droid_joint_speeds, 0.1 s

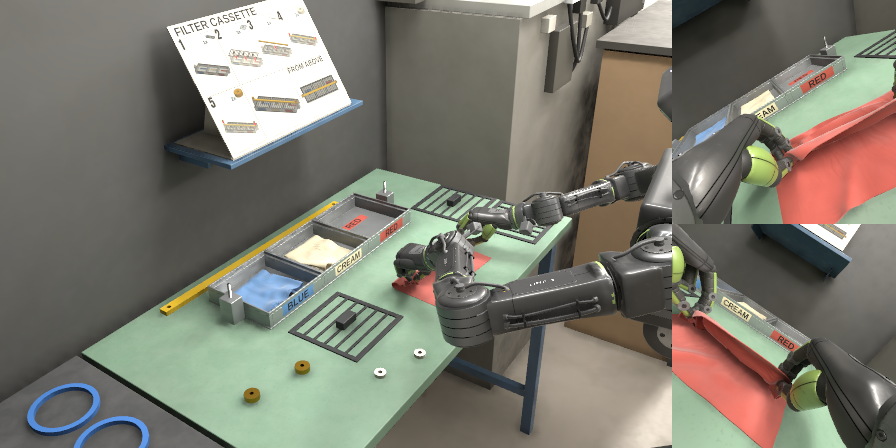R joints 37 53 -61 122 -3 -55 78, 516 -167 31, 48 16 -86, 87 4 50, 0, tips 15 45 121, 23 55 124, 6 54 123, -10 43 56, -22 42 51. L joints 76 34 -93 100 31 -48 78, 564 28 30, 18 -26 -95, -94 23 -24, 0, tips 16 -44 122, 24 -57 125, 5 -56 124, -10 -43 56, -22 -42 51. Torso joints 366. Base. Camera -1 1255 915, 47 -74 -48, -86 -51 -5

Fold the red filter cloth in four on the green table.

[-0.02, 0.00, -0.01, 0.01, -0.02, -0.01, 0.01, 1.00, 0.000, 0.000, 0.000, 0.000, 0.000, 0.000, 0.000, 0.000, 0.000, 0.000, 0.000, 0.000, 0.000, 0.000, 0.000, -0.03, 0.01, 0.00, 0.04, -0.08, -0.03, 0.04, 1.00, 0.000, 0.000, 0.000, 0.000, 0.000, 0.000, 0.000, 0.000, 0.000, 0.000, 0.000, 0.000, 0.000, 0.000, 0.000, 0.000, 0.000, 0.000, 0.00]
